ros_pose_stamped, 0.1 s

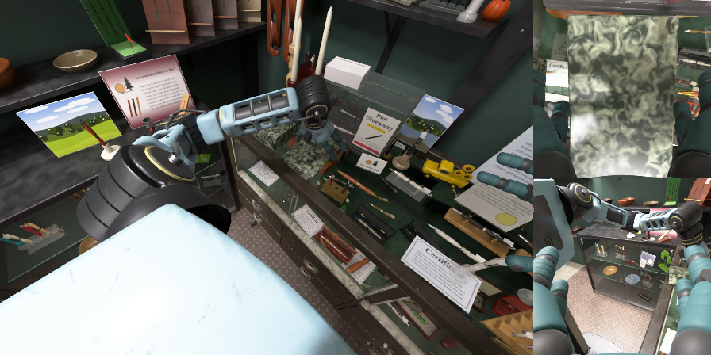R 405 -47 305, -47 88 -7, 88 46 -8, 112, tips 19 -66 131, 19 66 131, -19 66 131, -19 -66 131. L 523 308 71, 42 7 -90, 17 -99 0, 112, tips 19 76 126, 19 -76 126, -19 -63 132, -19 63 132. Camera 101 57 526, 38 45 -81, 76 -64 0
right_pose: {position: {x: 0.4047, y: -0.0472, z: 0.3047}, orientation: {x: -0.401, y: -0.611, z: -0.327, w: 0.598}}
right_gripper: {position: 0.1117}
right_thumb: {thumb_x: 0.0186, thumb_y: -0.0658, thumb_z: 0.1312}
right_index: {index_x: 0.0186, index_y: 0.0657, index_z: 0.1312}
right_middle: {middle_x: -0.0186, middle_y: 0.0657, middle_z: 0.1312}
right_ring: {ring_x: -0.0186, ring_y: -0.0657, ring_z: 0.1312}
left_pose: {position: {x: 0.5227, y: 0.3081, z: 0.0714}, orientation: {x: -0.972, y: -0.084, z: -0.220, w: 0.018}}
left_gripper: {position: 0.1117}
left_thumb: {thumb_x: 0.0186, thumb_y: 0.0763, thumb_z: 0.1265}
left_index: {index_x: 0.0186, index_y: -0.0764, index_z: 0.1264}
left_middle: {middle_x: -0.0186, middle_y: -0.0634, middle_z: 0.1323}
left_ring: {ring_x: -0.0186, ring_y: 0.0632, ring_z: 0.1325}

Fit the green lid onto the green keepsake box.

right_pose: {position: {x: 0.4048, y: -0.0473, z: 0.3046}, orientation: {x: -0.401, y: -0.611, z: -0.328, w: 0.598}}
left_pose: {position: {x: 0.5171, y: 0.3124, z: 0.1058}, orientation: {x: -0.959, y: -0.181, z: -0.216, w: 0.040}}
left_thumb: {thumb_x: 0.0186, thumb_y: 0.0761, thumb_z: 0.1260}
left_index: {index_x: 0.0186, index_y: -0.0762, index_z: 0.1260}
left_middle: {middle_x: -0.0186, middle_y: -0.0495, middle_z: 0.1358}
left_ring: {ring_x: -0.0186, ring_y: 0.0491, ring_z: 0.1360}
